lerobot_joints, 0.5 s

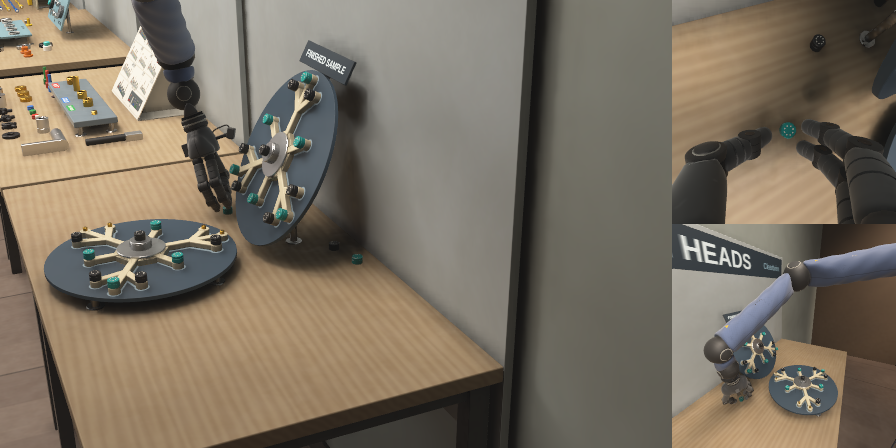R joints 84 23 -123 68 -71 -9 -71, 877 -326 32, 3 -38 -93, -86 -49 17, 35, tips 0 -27 176, 15 32 179, -15 28 178. Torso joints 899. Base. Camera -594 -1781 822, 73 56 -39, 60 -80 -2
{"j1.pos": 84.0, "j2.pos": 22.6, "j3.pos": -122.6, "j4.pos": 68.5, "j5.pos": -71.0, "j6.pos": -9.1, "j7.pos": -71.5, "grip.pos": 23, "thumb_x.pos": 0.0, "thumb_y.pos": -27.2, "thumb_z.pos": 176.3, "index_x.pos": 15.2, "index_y.pos": 32.0, "index_z.pos": 179.0, "middle_x.pos": -15.2, "middle_y.pos": 27.8, "middle_z.pos": 177.9, "t1.pos": 898.7, "forward.pos": 0.0, "left.pos": 0.0, "turn_left.pos": 0.0}

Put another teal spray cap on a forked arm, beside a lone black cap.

{"j1.pos": 87.1, "j2.pos": 25.2, "j3.pos": -119.7, "j4.pos": 73.4, "j5.pos": -75.2, "j6.pos": -8.5, "j7.pos": -61.8, "grip.pos": 20, "thumb_x.pos": 0.0, "thumb_y.pos": -27.3, "thumb_z.pos": 176.1, "index_x.pos": 15.2, "index_y.pos": 25.7, "index_z.pos": 178.0, "middle_x.pos": -15.2, "middle_y.pos": 26.0, "middle_z.pos": 177.8, "t1.pos": 897.1, "forward.pos": 0.0, "left.pos": 0.0, "turn_left.pos": 0.0}
